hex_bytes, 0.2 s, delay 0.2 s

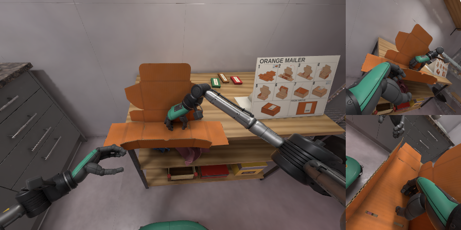R 26 485 386, 12 99 0, -99 12 5, 40, tips 15 19 124, 21 74 125, 4 75 125, -13 75 121, -28 77 109. L -177 436 202, 94 31 11, 8 10 -99, 46, tips 15 -16 125, 21 -76 126, 4 -77 125, -12 -78 121, -28 -79 109. Base. Head -4 38. Camera 1285, 1 72 70, 100 -1 0

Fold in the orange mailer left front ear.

8008008008008008008EA80080080080080080080080080080080080080080080080D6D6834800800800863800800800800800800800800800800800800800800800800800800800800
